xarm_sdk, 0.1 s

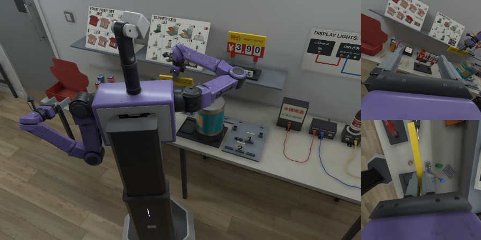R 476 -179 1107, 25 15 -96, 89 -41 17, 12. L 245 427 1156, 90 -43 -7, -40 -89 21, 94. Base. Camera -895 -188 1977, 75 0 -66, -4 -100 -4
right.set_servo_cartesian([475.9, -178.9, 1107.1, 169.6, -13.6, 67.7])
right.set_gripper_position(110)
left.set_servo_cartesian([244.8, 427.3, 1155.6, 108.8, -77.5, 46.4])
left.set_gripper_position(850)
base.move(0.0, 0.0, 0.0)

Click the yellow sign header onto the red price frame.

right.set_servo_cartesian([488.3, -108.3, 1096.0, 172.4, -15.6, 68.0])
right.set_gripper_position(0)
left.set_servo_cartesian([244.7, 427.6, 1155.4, 108.6, -77.5, 46.5])
